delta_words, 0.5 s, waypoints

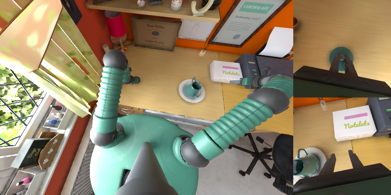R 680 659 379, 3 88 48, 100 0 -6, 45. L -110 835 516, 16 84 52, 95 0 -30, 17. Camera 871, 0 93 36, 100 0 0

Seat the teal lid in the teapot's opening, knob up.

R right 0 tipaway 0 L right 12 up 26 near 2 cw 4 close 17
